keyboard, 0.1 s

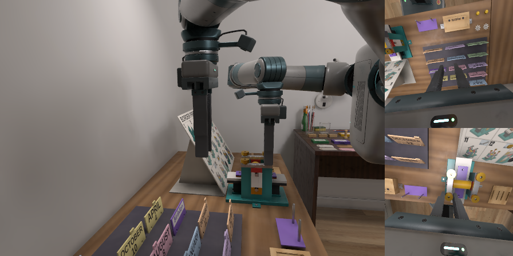R 217 225 696, 0 100 0, 26 0 97, 25. L 19 126 475, 0 100 1, -22 1 -98, 33. Camera 363, -1 17 98, 100 3 0

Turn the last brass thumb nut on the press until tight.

R> e12 x25
